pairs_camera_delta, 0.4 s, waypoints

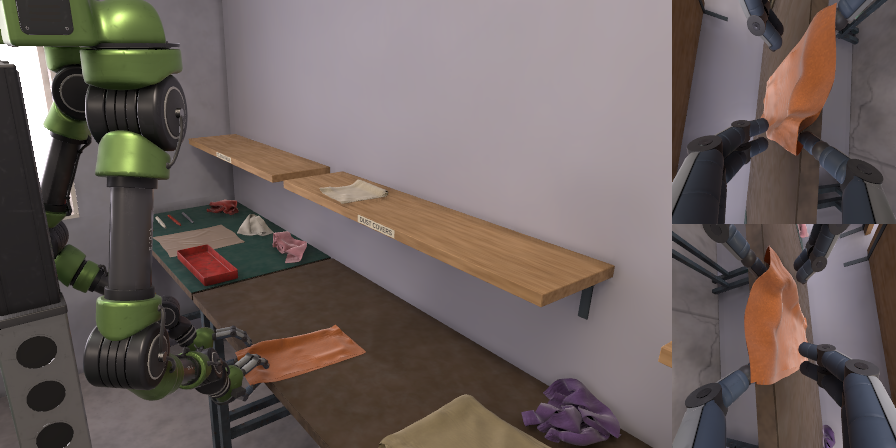R -197 381 1342, 51 0 86, 26 -95 -15, 32, tips 0 -25 145, 12 24 147, -12 24 147. L -252 346 1437, 94 21 25, -26 95 15, 33, tips 0 25 145, 12 -25 146, -12 -24 147. Base. Camera 1607, 0 -94 -33

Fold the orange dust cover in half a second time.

R: position x=+0 y=+0 z=+0 grip=-19 thumb thumb_x=+0 thumb_y=+9 thumb_z=-1 index index_x=+0 index_y=-8 index_z=-1 middle middle_x=+0 middle_y=-8 middle_z=-1 | L: position x=+0 y=+0 z=+0 grip=-18 thumb thumb_x=+0 thumb_y=-9 thumb_z=-1 index index_x=+0 index_y=+8 index_z=-1 middle middle_x=+0 middle_y=+8 middle_z=-1 | base forward=+0 left=+0 turn_left=+0.0
